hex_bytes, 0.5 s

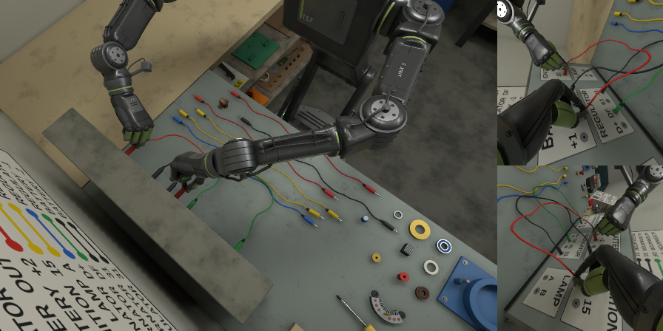R -337 717 355, -37 80 -47, 79 1 -61, 0, tips 16 37 123, 17 52 124, 7 45 64, -10 43 57, -22 42 51. L -192 717 233, -41 80 -44, 73 0 -68, 0, tips 17 -39 124, 17 -52 124, 6 -44 66, -10 -42 58, -22 -41 53. Base. Camera 922, -4 93 37, 100 5 0

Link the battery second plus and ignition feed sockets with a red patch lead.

8DA83065488980B8ABE107EE6C585A7CA96C8638027EF8648027E98498077E08568F07C460180180D806E477F68AC8197F072981780080B84C803810861808816839815800804
